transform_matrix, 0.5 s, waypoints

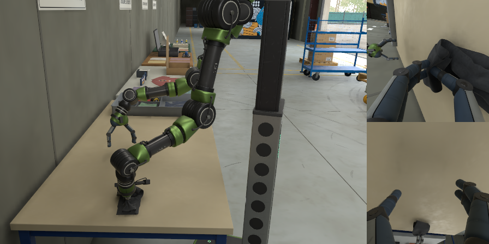R 581 81 912, -16 17 -97, -72 -69 0, 110, tips 0 -64 145, 12 63 147, -12 63 147. L 373 418 886, 35 -78 -52, -21 47 -86, 0, tips 0 13 143, 12 -4 148, -12 -4 147. Base. Camera -188 1463 1556, 29 -90 -32, -95 -31 2
right matrix: 0.670 -0.724 -0.165 0.581 -0.704 -0.690 0.168 0.081 -0.235 0.003 -0.972 0.912; gripper: 0.110; thumb: 0.000 -0.064 0.145; index: 0.012 0.063 0.147; middle: -0.012 0.063 0.147
left matrix: -0.910 -0.214 0.354 0.373 -0.414 0.469 -0.780 0.418 0.001 -0.857 -0.516 0.886; gripper: 0.000; thumb: 0.000 0.013 0.143; index: 0.012 -0.004 0.148; middle: -0.012 -0.004 0.147
base: 0.000 0.000 0.000

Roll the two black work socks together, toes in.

left matrix: -0.908 -0.217 0.359 0.369 -0.419 0.465 -0.780 0.428 0.003 -0.858 -0.513 0.876; thumb: 0.000 -0.014 0.129; index: 0.012 0.022 0.133; middle: -0.012 0.017 0.134
base: 0.000 0.000 0.001
